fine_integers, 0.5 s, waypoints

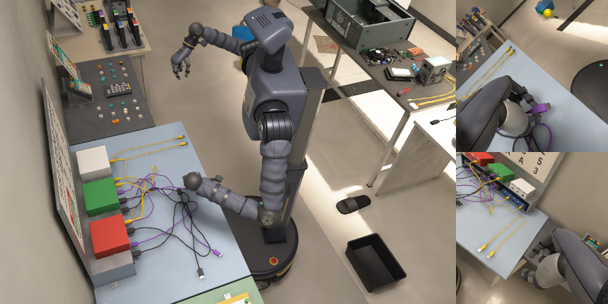R 366 -397 289, -7 18 -98, 90 43 1, 12, tips 15 27 125, 15 66 126, 6 43 74, -10 40 66, -21 39 59. L 330 129 68, -6 2 -100, -3 100 2, 3, tips 16 -35 123, 18 -60 125, 7 -45 63, -10 -43 56, -22 -42 51. Base. Camera 391 1131 1423, -12 -66 -74, -99 12 5
36600,-39671,28904,-15863,-25239,-1681,1240,1504,2730,12454,1491,6632,12584,646,4307,7390,-998,3999,6582,-2128,3872,5939,33018,12883,6809,543,-30833,-355,253,1553,-3500,12346,1819,-5989,12535,683,-4517,6291,-1001,-4265,5587,-2189,-4177,5062,0,0,0

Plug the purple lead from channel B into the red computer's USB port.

36593,-39670,28899,-15864,-25240,-1681,1220,1519,2731,12451,1435,6673,12575,637,4361,7359,-1003,3990,6583,-2098,3875,5940,35933,16251,9623,9160,-29356,-2139,0,1744,-4954,11867,1815,-4340,11902,679,-4494,6335,-1013,-4286,5570,-2150,-4179,5051,1,0,-5
